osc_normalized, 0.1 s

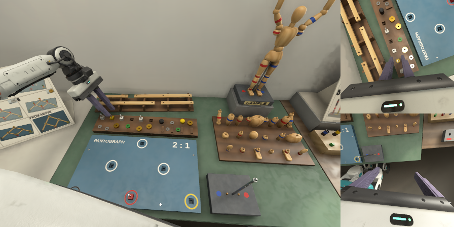R 280 -342 300, 0 0 -100, 0 -100 0, 128. L 477 405 81, 0 -38 -93, -100 0 0, 28. Base. Head 16 50. Camera 144 21 565, 62 18 -76, 28 -96 0

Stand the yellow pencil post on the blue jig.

[0.000, 0.000, 0.000, 0.000, 0.000, 0.000, -1.00, -0.004, 0.002, -0.038, 0.000, 0.000, 0.000, 0.57, 0.000, 0.000, 0.000, 0.000, 0.000]
